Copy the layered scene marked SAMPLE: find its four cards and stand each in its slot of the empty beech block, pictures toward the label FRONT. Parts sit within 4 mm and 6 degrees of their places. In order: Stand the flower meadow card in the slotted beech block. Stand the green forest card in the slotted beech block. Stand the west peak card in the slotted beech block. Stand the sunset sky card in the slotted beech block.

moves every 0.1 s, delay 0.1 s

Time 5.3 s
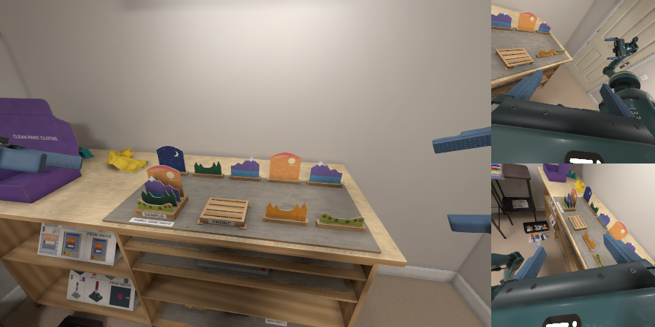C526 R563533306430545556539458582110e627576258 L442529311590532530541460418110e376571252 E489526

hold
R500498500 L500498500
R500494500e500494500 L500494500e500494500
R500488500e500488500 L500488500e500487499
R500482500e500482500 L500482500e500482500
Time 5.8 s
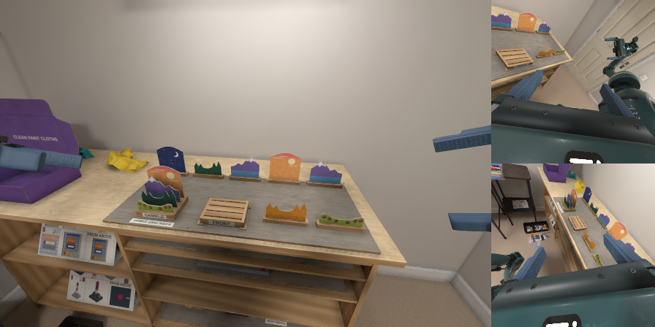C526 R563532306430545556539458582110e627576258 L442529311590532530541460418110e376571252 E489526

R500477500e501477501 L500477500e500478502
R500475500e502474501 L500475500e500476502
R500477500e501477501 L500477500e500478501
R500479500e500479500 L500479500e500480501
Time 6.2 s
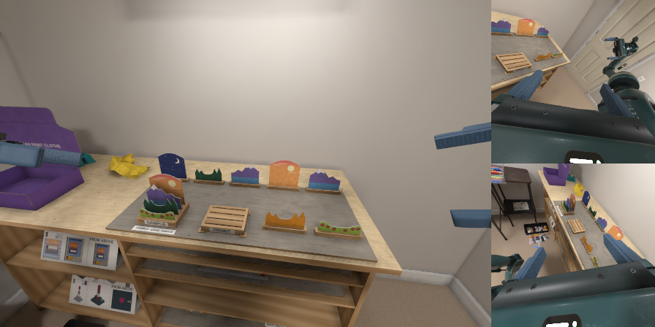C526 R563531306430545556539458582110e628574259 L442528311590532530541460418110e376570252 E489526

R500479500e500479500 L500479500e500480500
R500480500e500480500 L500480500e500480499
R500480500e500480500 L500480500e500480500
R500481500e500481500 L500481500e500480500
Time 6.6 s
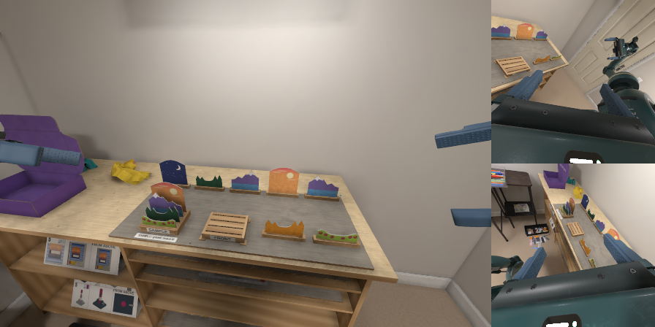C526 R563531306430545556539458582110e628574259 L442528311590532530541460418110e376570253 E489526

R500481500e500482500 L500481500e500481500
R500481500e500481500 L500481500e500481500
R500481500e500481500 L500481500e500481500
R500481500e500481500 L500481500e500481500
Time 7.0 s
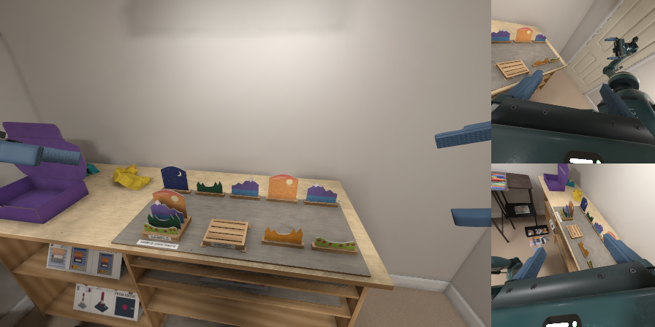C526 R563531306430545556539458582110e628574259 L442527311590532530541460418110e376570253 E489526

R500481500e499482500 L500481500e500481499
R500480500e499480499 L500480500e500480499
R500478500e500478499 L500478500e500478500
R500480500e500480500 L500479500e500479500
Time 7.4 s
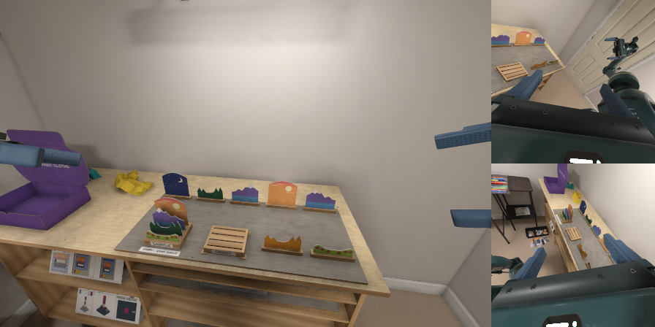C526 R563531306430545556539458582110e627574259 L442528311590532530541460418110e376570252 E489526

R500484500e498484499 L500484500e500482498
R500490500e497491498 L500490500e500488496
hold
hold
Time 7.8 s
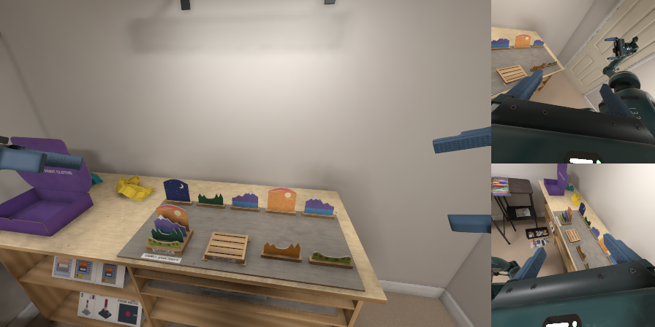C526 R563533306430545556539458582110e627577258 L442530311590532530541460418110e376572251 E489526

hold
hold
hold
B501500501
B508497503
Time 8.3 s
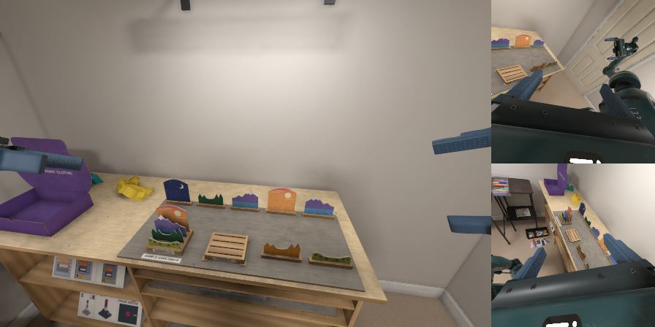C526 R563533306430545556539458582110e627577258 L442530311590532530541460418110e376572252 E489526

B520493508
B534489514
B545486519
B554483522
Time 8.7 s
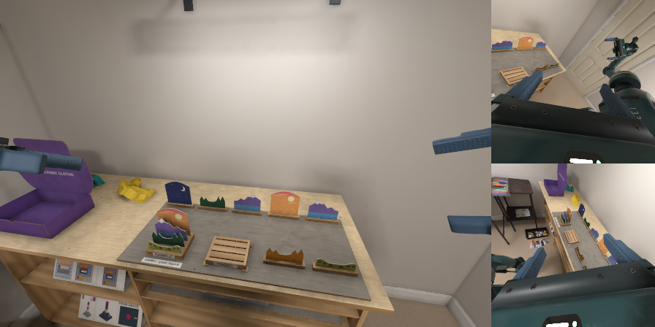C526 R563533306430544556539458582110e627577262 L442529311590532530541461418110e376572254 E489526

B560481524
L500500501 B563480526
B563480526
B559481525
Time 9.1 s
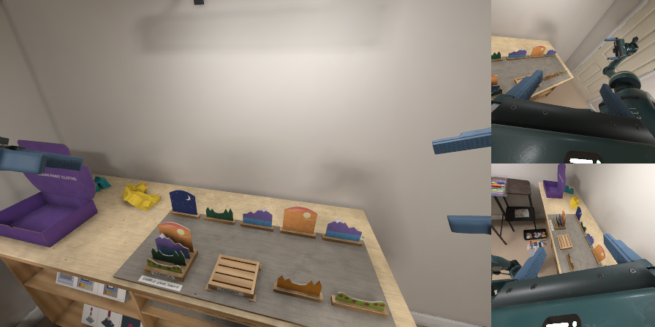C526 R563533306430545556539458582110e627577263 L442530311590532530541460418110e376572254 E489526

B553483522
B544486519
B534489514
B522493509
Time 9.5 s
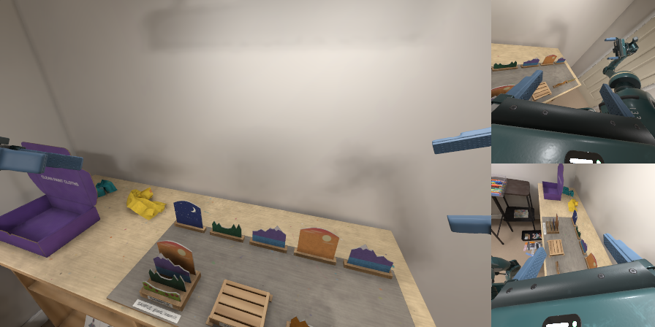C526 R563533306430545556539458582110e627576260 L442530311590532530541460418110e376572252 E489526

hold
hold
hold
hold
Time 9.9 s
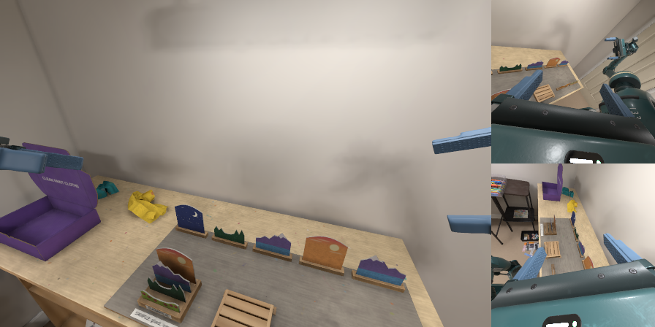C526 R563533307430545556539458582110e627576258 L442530311590532530541460418110e377572252 E489526

hold
hold
hold
E499502
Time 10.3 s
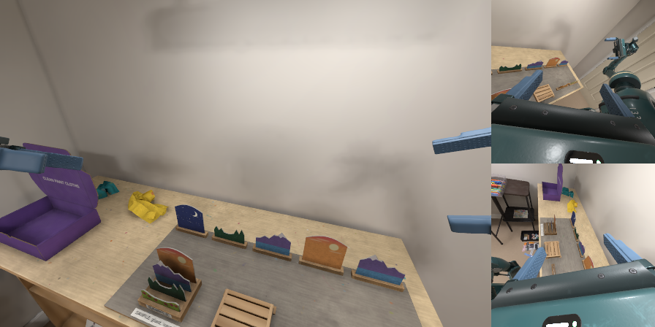C526 R563533306430545556539458582110e627576258 L442530311590532530541460418110e376572252 E489526

E492518
E480545
E469571
E465580
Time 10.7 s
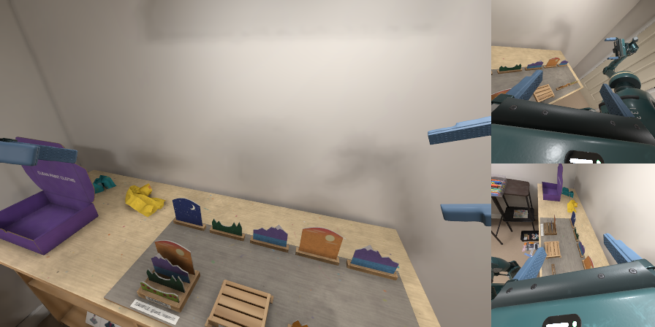C529 R561532308429545554537458583110e626575262 L440528310589532532543460419110e376570248 E487529

E471566
hold
hold
hold
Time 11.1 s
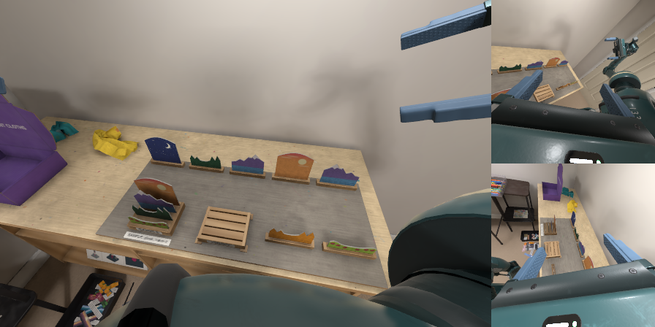C547 R550526318422545544525458587110e621569280 L430522303584532543553460425110e374564234 E480546

hold
hold
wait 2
R504511502498500499497
R509524505496500497491
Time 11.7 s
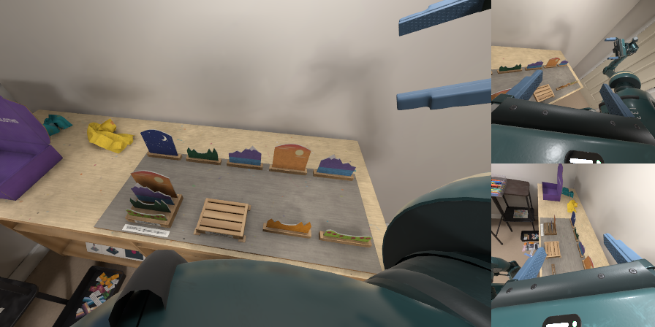C547 R550526318422545544525458587110e620570280 L430522303584532544554460426110e374564234 E479547

R515536509494500496500
R519543511492500495495
R517549509492499495500
R514552506492499494495e489526474
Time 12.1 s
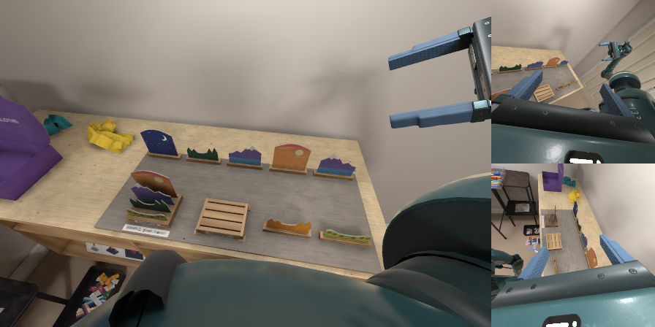C547 R556541322425553539522465591096e615582274 L430522303584532544554460426110e374564234 E479547

R511554504492500494500e495518464
R509554502492500494495e496514463
R507554500493500495500e491516467
R504554498493500495495e491512467
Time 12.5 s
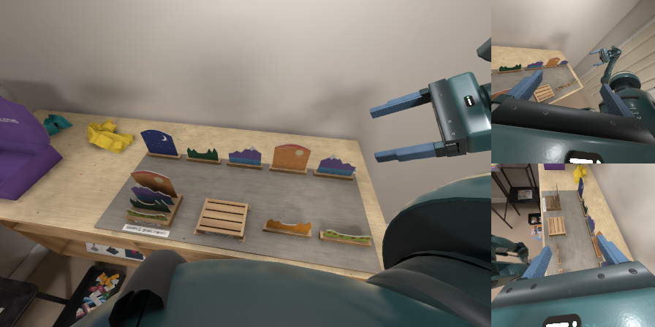C547 R560564323429563531519474595086e612589260 L430522303584532544554460426110e374564234 E479547

R502554495493500495500e492508467
R501553492493500495495
R499553490492500495500
R497553488492500494494
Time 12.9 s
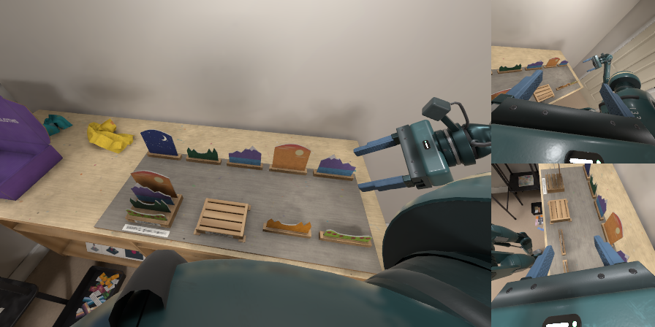C547 R561587321433570524517483597076e608593247 L430522303584532544554460426110e374564234 E479547

R497553487492500494500
R497552487491500494494
R500551489490500493500
R503548493491500493500
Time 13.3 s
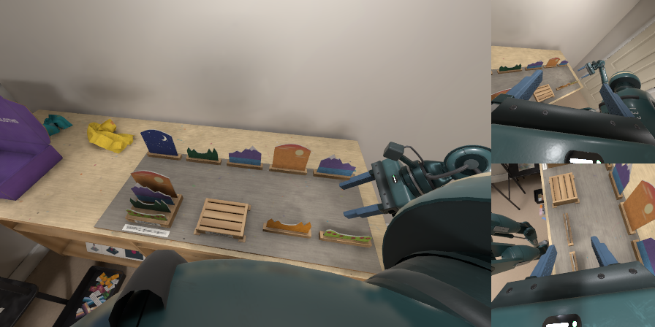C547 R560610316439578514516494599064e605594239 L430522303584532544554460426110e374564234 E479547

R504538497
R503527499498500499500
R501517500
R501511500
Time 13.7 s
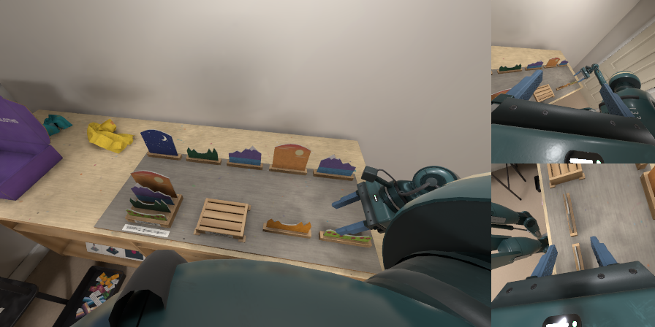C547 R561624314443582509515500599064e604594237 L430522303584532544554460426110e374564234 E479547

R500506500
R500503500
hold
R500501500
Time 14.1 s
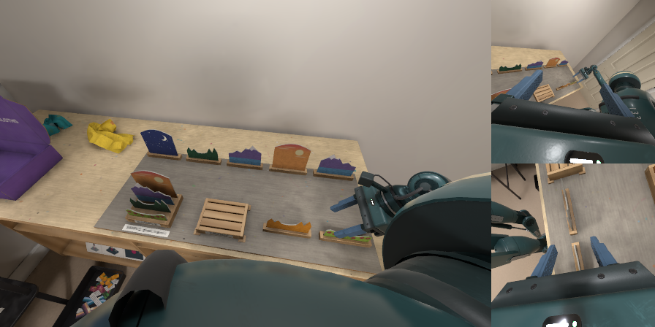C547 R561627314443582509516500599064e603595236 L430522303584532544554460426110e374564234 E479547

hold
R500500500
hold
hold
R501509499
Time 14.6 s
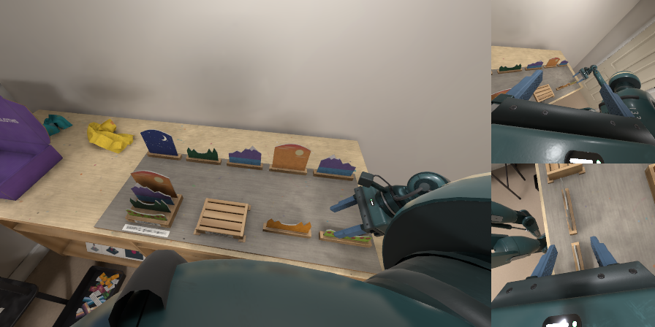C547 R561627314443582509516500599064e603595236 L430522303584532544554460426110e374564234 E479547

R503518498500500500490
R503524498
R503525498500500500460
R502524499500500499463
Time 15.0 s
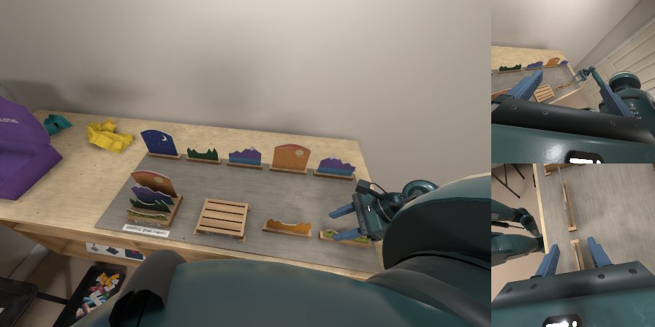C547 R562636313443582509516500599046e602595234 L430522303584532544554460426110e374564234 E479547

R501521499500500499469e493505498
R500516500
R500512500
hold
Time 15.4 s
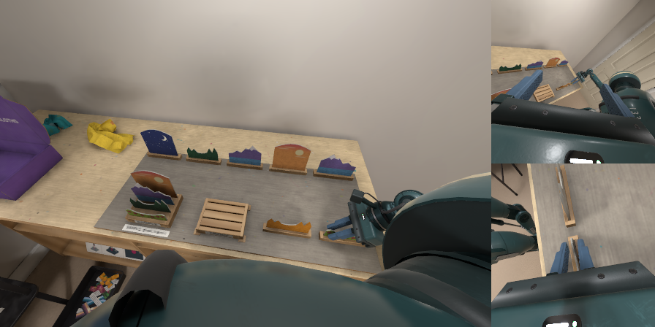C547 R562643313444582509515500599015e600597234 L430522303584532544554460426110e374564234 E479547

hold
R500500501
R500500500500500500486
R500500500
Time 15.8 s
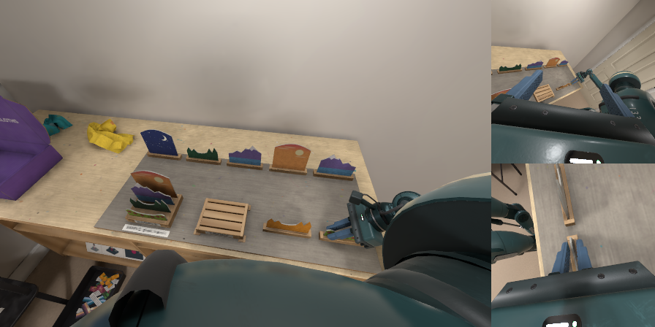C547 R562643313444582509515500599009e599597234 L430522303584532544554460426110e374564234 E479547

hold
hold
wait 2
R500495500
R500486500
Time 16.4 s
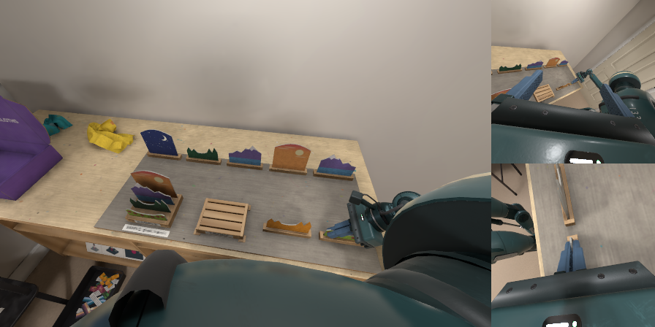C547 R562643313444582509516500599002e600597234 L430522303584532544554460426110e374564234 E479547

R500476500
R500468500
R496461500
R488454500e507498511
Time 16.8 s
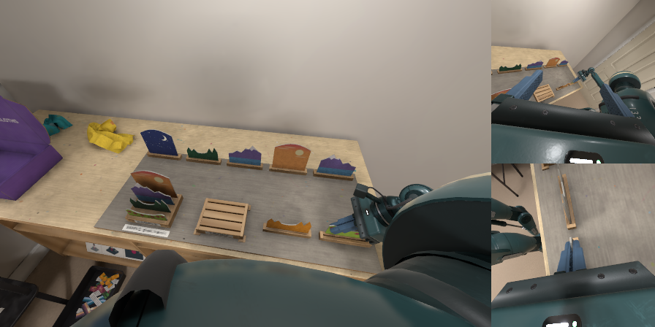C547 R562632313444582509516500599002e603594235 L430522303584532544554460426110e374564234 E479547

R474457501
R459471502499500499500
R448485503
R444495504500500499500
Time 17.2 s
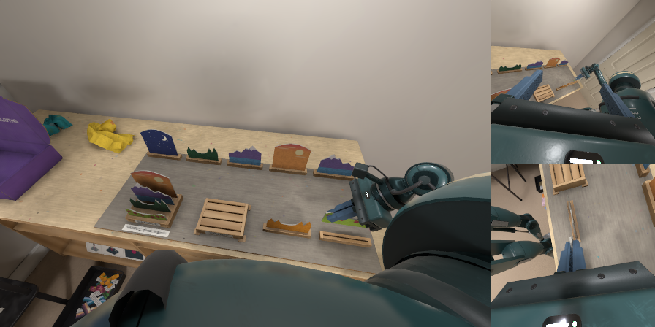C547 R552618314445583509516500599002e604595241 L430522303584532544554460426110e374564234 E479547

R443500504e485517535
R443501504500500499500e478519537
R442501504e471520539
R442501505500500499500e466520539
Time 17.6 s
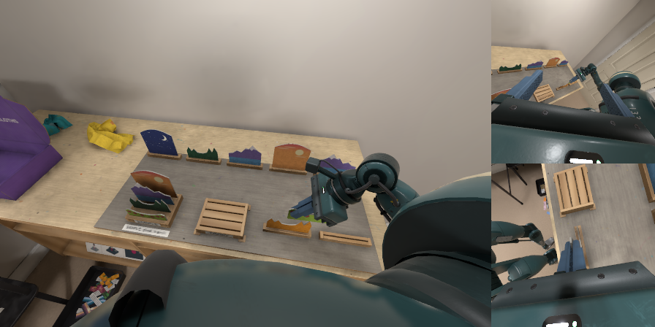C547 R525617316446584508515500599002e596604260 L430522303584532544554460426110e374564234 E479547

R443502505e459520536
R442501505500500499500e454517533
R442501504500500499500e451514529
R442501504500500499500e455507532
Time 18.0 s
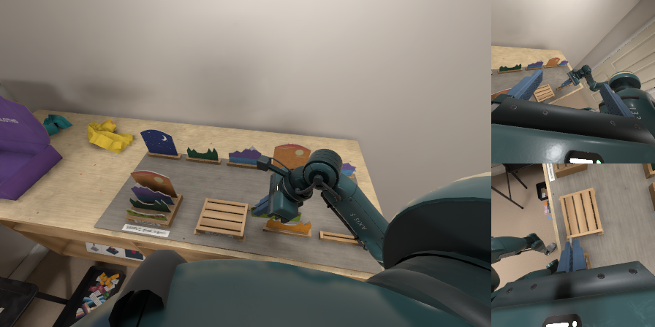C547 R504618317448585508515500599002e583609272 L430522303584532544554460426110e374564234 E479547

R444503504500500499500e461502532
R447505504500500499500e466496532
R455511504500500499500e474495524
R464520503e480498511
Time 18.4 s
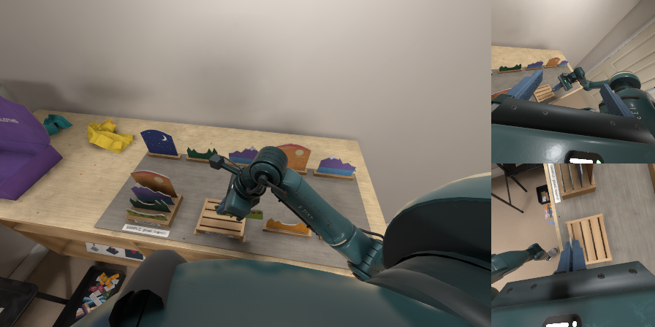C547 R479619319450586508515500599002e563610287 L430522303584532544554460426110e374564234 E479547

R475526502
R486527501
R495523500
R499518500
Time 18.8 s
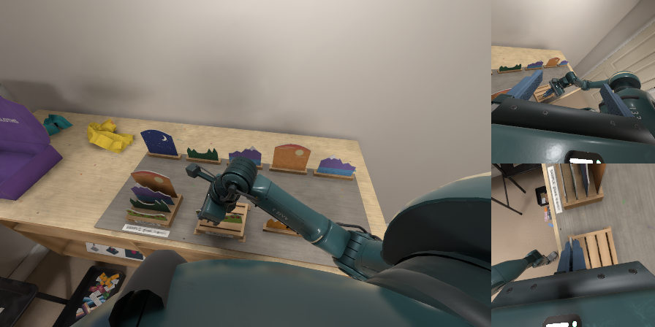C547 R469629320450586508515500599002e560611286 L430522303584532544554460426110e374564234 E479547

R500512500
hold
hold
hold
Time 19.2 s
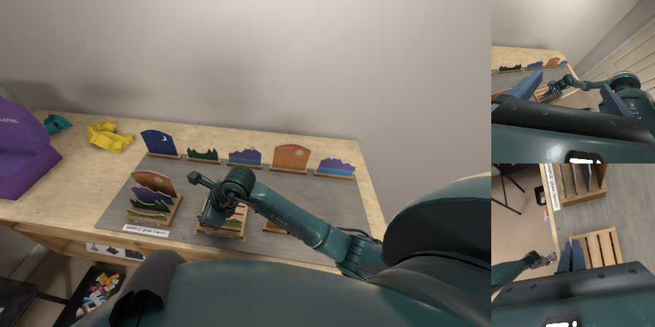C547 R469633320450586508515500599002e561611285 L430522303584532544554460426110e374564234 E479547

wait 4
R499503500
R498506500
R498508500
R499508501
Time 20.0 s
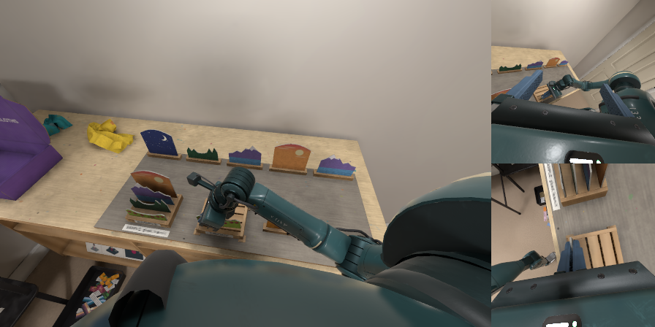C547 R469635320450586508515500599002e561611285 L430522303584532544554460426110e374564234 E479547

R500507500
R501506500
R500505500
R500505500
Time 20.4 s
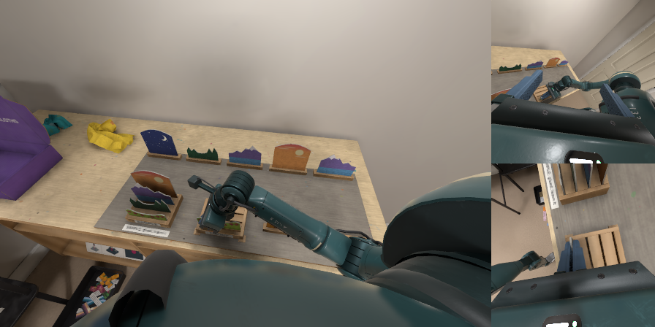C547 R469638320450586508515500599002e562611284 L430522303584532544554460426110e374564234 E479547

R498504500
R498503500500500501500
R498503500500500503500
R501505500501500504500
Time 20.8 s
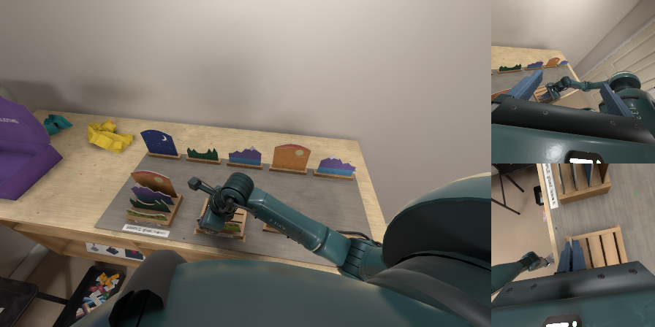C547 R468639320448585508515500599002e562612283 L430522303584532544554460426110e374564234 E479547

R502506500501500505500
R502505500501500505500
R501504500500500504500
R501502500
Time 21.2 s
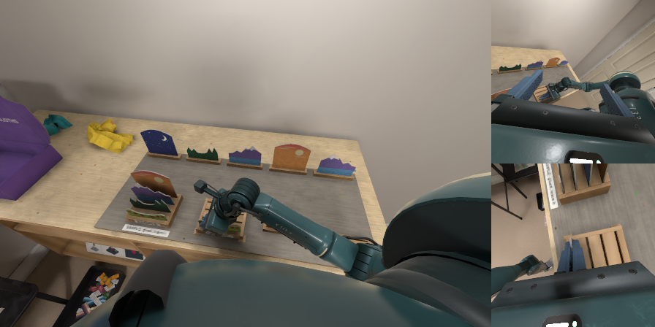C547 R469641320443582509515500599002e565612281 L430522303584532544554460426110e374564234 E479547

R500500500500500500500
hold
R500500500
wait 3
R500501499
hold
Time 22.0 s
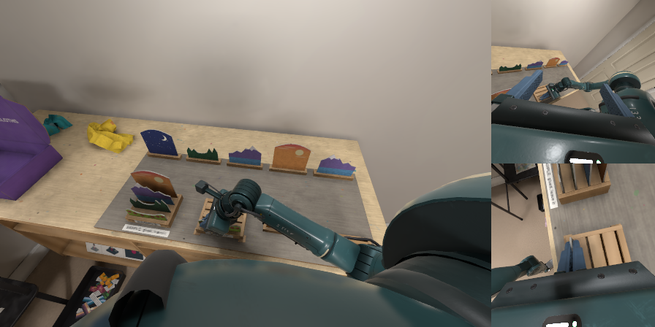C547 R469641320443582509515500599002e566612281 L430522303584532544554460426110e374564234 E479547

hold
hold
R500500500500500500514
hold
R500500500
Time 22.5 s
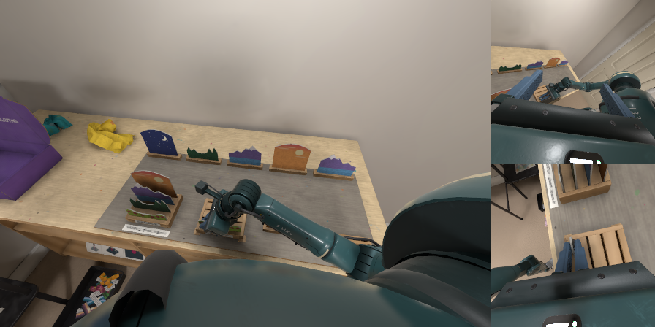C547 R469642320443582509515500599016e566612281 L430522303584532544554460426110e374564234 E479547

hold
R500493500
R500480500e496500503
R499472508
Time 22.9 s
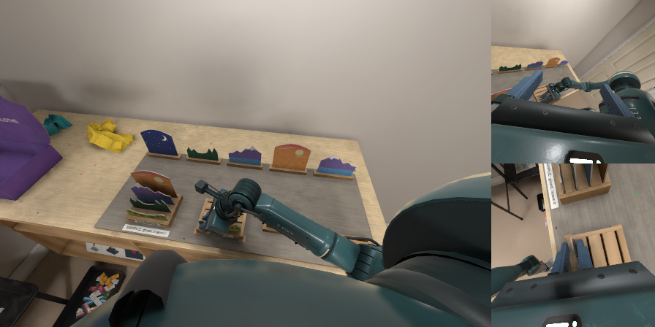C547 R469638320443582509515500599016e565612281 L430522303584532544554460426110e374564234 E479547

R499471522
R499477539500500502503
R498486550500500504500
R498492557501500505503e490488526
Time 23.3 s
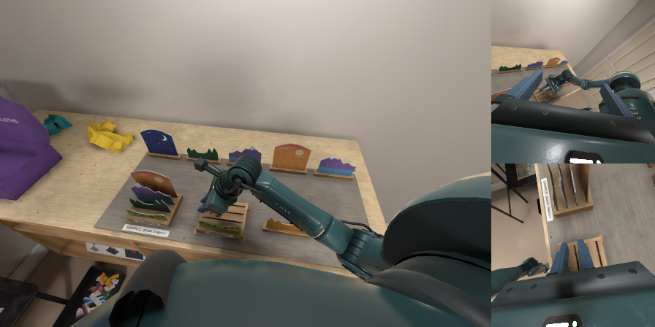C547 R468629333441580509515500599019e562608291 L430522303584532544554460426110e374564234 E479547

R498494559501500505500e487487525
R498495558501500504503e485485526
R498495558501500504500e484483527
R498495557501500504500
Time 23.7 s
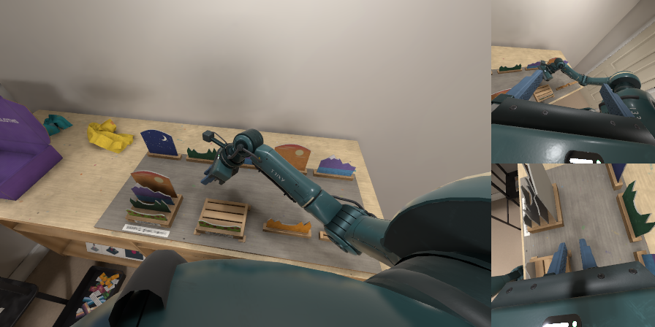C547 R467627358436576509515501599025e555602302 L430522303584532544554460426110e374564234 E479547

R498495558501501504500
R498495557501501504505
R498495556502501505500
R499497548
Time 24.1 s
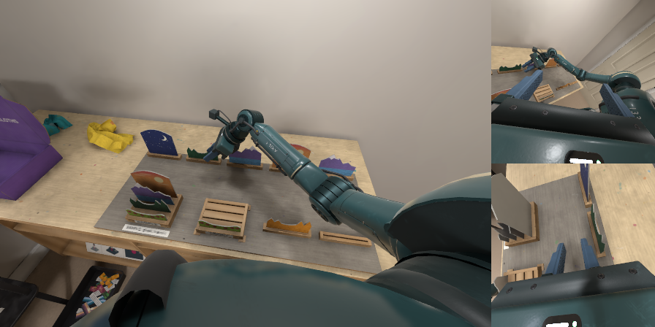C547 R466625381431572510515501599030e547591314 L430522303584532544554460426110e374564234 E479547

R500500537
R500503522
R500507510
R500508502
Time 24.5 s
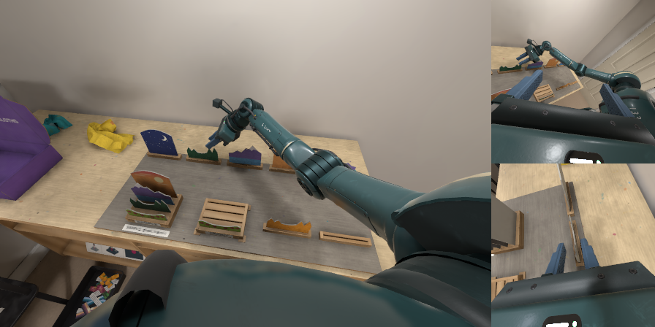C547 R466625391430571510515500599030e541583320 L430522303584532544554460426110e374564234 E479547

R500506500500500501500
hold
R500501500500500500500
hold
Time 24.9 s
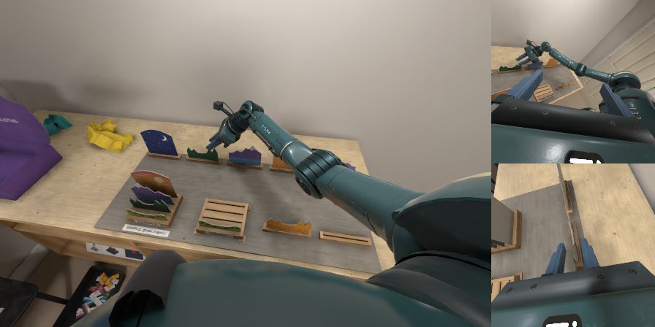C547 R466627392430571510515500599030e540583320 L430522303584532544554460426110e374564234 E479547

hold
hold
R500508498500500500496
R499516497500500500485
R499520497
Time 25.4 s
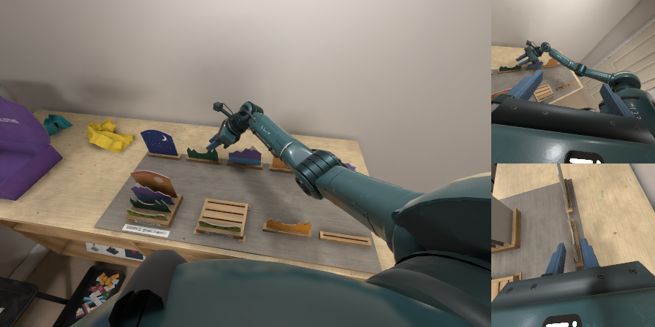C547 R466631391430571510515500599030e539583319 L430522303584532544554460426110e374564234 E479547

R499517499
R500514500
R501510501
R500505501
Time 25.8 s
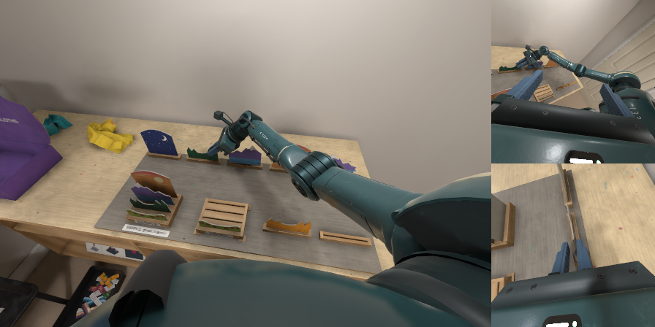C547 R466636391430571510515500599015e537583319 L430522303584532544554460426110e374564234 E479547

R500502500
hold
R500500500500500500485
R500500500
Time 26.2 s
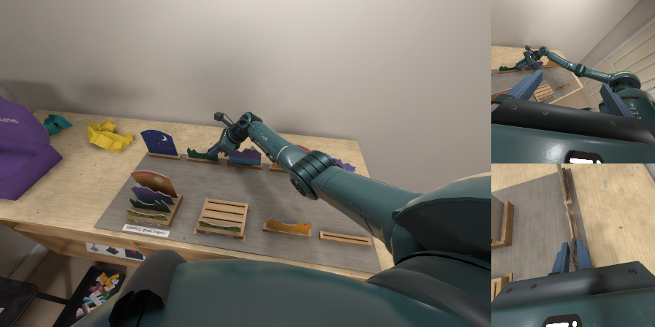C547 R466637391430571510515500599009e537583319 L430522303584532544554460426110e374564234 E479547

hold
hold
R500499500
R500492500
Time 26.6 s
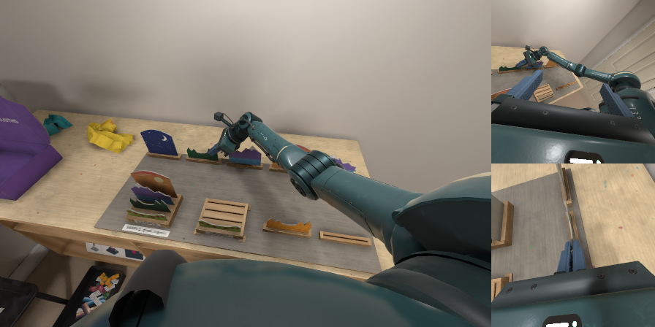C547 R466637391430571510515500599003e537583319 L430522303584532544554460426110e374564234 E479547

R500484498
R503481492e513513493
R507482482e520522487
R512487469500500501500
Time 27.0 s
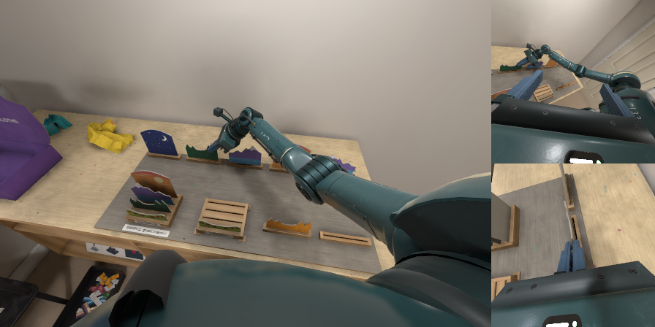C547 R467630387430571511515500599003e543588316 L430522303584532544554460426110e374564234 E479547

R515492458500499502500
R517494451
R518495449500499502500
R518496449500500502500e534523465
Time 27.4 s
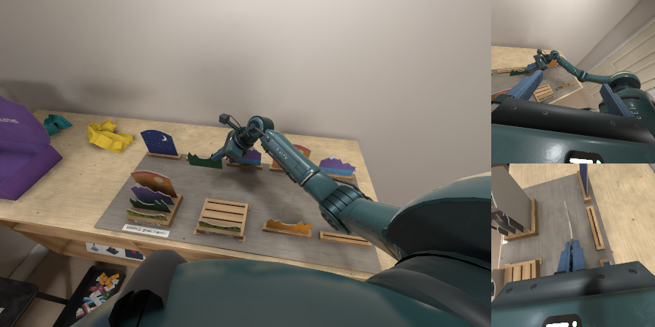C547 R474627369429569511515499599003e559600304 L430522303584532544554460426110e374564234 E479547

R518497449499500502500e531519464
R518496450499499502500e531514465
R518496451500499502500e531510466
R518496450500499502500e531508464
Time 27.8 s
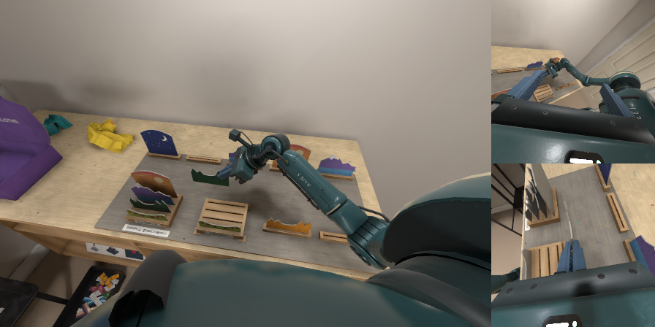C547 R482625348427567511515500599003e572607289 L430522303584532544554460426110e374564234 E479547

R518496451500500502500
R516497455500500502500
R514498460500499502500
R511500468
